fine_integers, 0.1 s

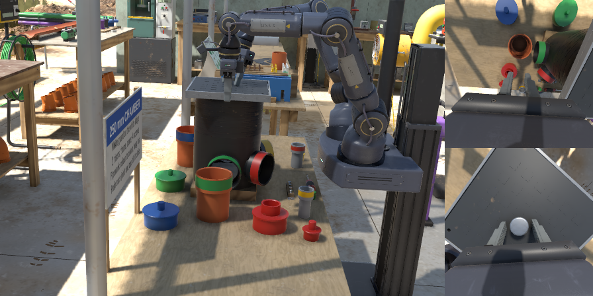R 523 -8 1074, 24 24 -94, 70 -72 0, 55. L 524 269 1076, -1 -1 -100, -1 -100 1, 25. Base. Camera 467 1897 1420, 4 -95 -30, -100 -5 4
52317,-824,107374,-27518,-11179,-4821,5479,52391,26931,107562,31361,-175,-88,2457,0,0,0

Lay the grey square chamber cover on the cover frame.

52084,-1193,108291,-27521,-11175,-4776,5489,52406,26935,107571,31367,-175,-88,2457,5,8,3
